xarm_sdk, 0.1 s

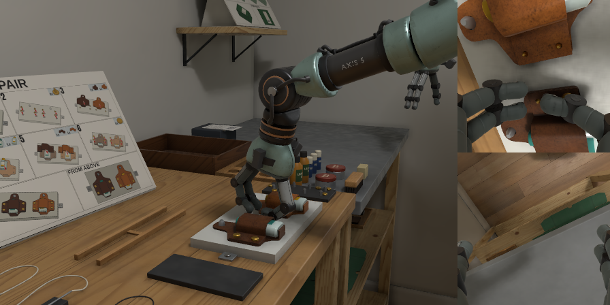R 544 -238 154, 0 0 -100, 0 100 0, 126, tips 0 -75 146, 12 74 147, -12 74 147. L 399 569 29, 24 3 -97, -96 -12 -24, 12, tips 0 15 127, 12 -14 130, -12 -14 131. Base. Camera -193 1120 326, 76 -62 -22, -63 -77 0
right.set_servo_cartesian([543.5, -238.4, 153.8, -180.0, 0.0, -180.0])
right.set_gripper_position(850)
right.move_thumb(0.0, -74.9, 145.6)
right.move_index(11.5, 73.6, 146.7)
right.move_middle(-11.5, 73.6, 146.7)
left.set_servo_cartesian([398.9, 569.4, 28.6, -166.2, 0.0, -83.1])
left.set_gripper_position(78)
left.move_thumb(0.0, 14.8, 127.3)
left.move_index(11.5, -13.7, 130.4)
left.move_middle(-11.5, -14.0, 130.5)
base.move(0.0, 0.0, 0.0)

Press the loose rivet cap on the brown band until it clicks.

right.set_servo_cartesian([543.9, -238.5, 153.4, -180.0, -0.1, -180.0])
left.set_servo_cartesian([399.8, 569.7, 10.0, -165.8, -0.1, -83.0])
left.move_thumb(0.0, 14.7, 128.9)
left.move_index(11.5, -13.1, 130.0)
left.move_middle(-11.5, -13.5, 130.5)
base.move(-0.2, -0.1, 0.0)
